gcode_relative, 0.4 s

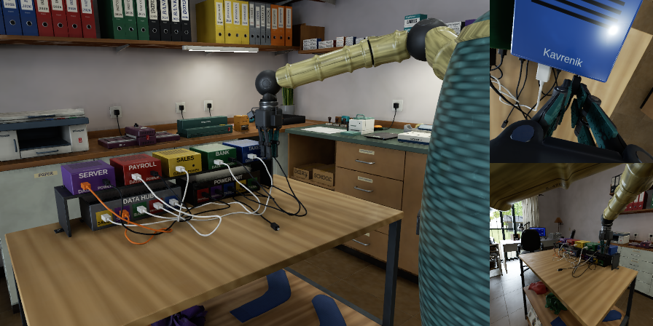R 752 -522 146, -1 1 -100, -35 -94 0, 12. Base. Camera 132 565 398, 54 -81 -23, -84 -55 -2

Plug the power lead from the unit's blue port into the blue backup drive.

G91 G1 X4.1 Y-1.8 Z0.0 A0.0 B0.0 C0.0 S0.0
